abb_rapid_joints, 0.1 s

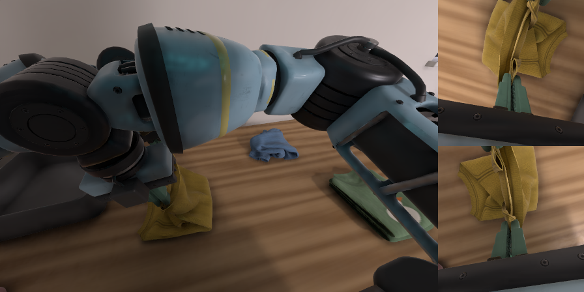R joints 146 2 -89 97 105 -99 97, 428 41 907, 11 -17 -98, -6 -99 16, 4. L joints 131 17 -76 81 102 -99 -115, 545 32 905, -10 -17 -98, 3 98 -17, 4. Torso joints 254. Base. Head -16 38. Camera 242 -23 1166, 76 -21 -62, -27 -96 0
T_ROB_R: MoveAbsJ [146.3,1.8,-89.3,96.6,104.6,-99.2,97.0], vmax, fine, tool0;
T_ROB_R: g_MoveTo 3.7;
T_ROB_L: MoveAbsJ [130.9,17.1,-76.0,81.4,101.6,-99.2,-115.1], vmax, fine, tool0;
T_ROB_L: g_MoveTo 3.5;
Set_torso [254.2];
Set_base [0.0,0.0,0.0];
Set_head [-15.7,38.3];

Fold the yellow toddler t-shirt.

T_ROB_R: MoveAbsJ [148.1,6.7,-88.1,100.3,106.8,-100.6,96.2], vmax, fine, tool0;
T_ROB_R: g_MoveTo 1.6;
T_ROB_L: MoveAbsJ [133.7,12.2,-76.6,76.9,103.1,-99.4,-114.2], vmax, fine, tool0;
T_ROB_L: g_MoveTo 0.0;
Set_torso [255.3];
